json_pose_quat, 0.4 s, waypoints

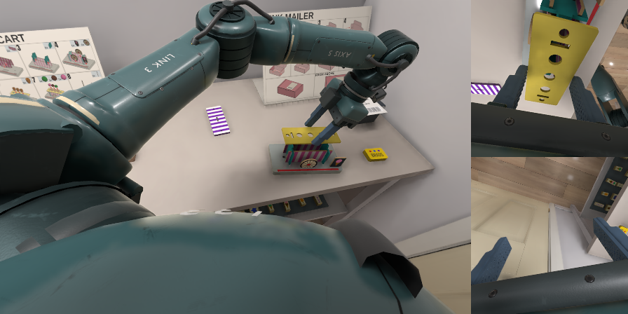R 331 -336 1142, 0 0 -100, 30 95 0, 110. L 503 42 925, -20 30 -93, -84 -55 0, 57. Base. Head 31 53. Camera 93 38 1280, 52 31 -80, 51 -86 0
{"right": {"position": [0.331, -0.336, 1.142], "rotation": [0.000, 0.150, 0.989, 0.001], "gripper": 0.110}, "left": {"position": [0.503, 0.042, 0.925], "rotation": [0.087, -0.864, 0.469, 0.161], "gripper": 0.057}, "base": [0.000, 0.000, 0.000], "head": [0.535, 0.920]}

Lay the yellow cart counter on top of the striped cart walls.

{"right": {"position": [0.331, -0.336, 1.143], "rotation": [0.001, 0.150, 0.989, 0.000]}, "left": {"position": [0.511, 0.035, 0.897], "rotation": [0.089, -0.864, 0.470, 0.158], "gripper": 0.051}, "head": [0.534, 0.918]}
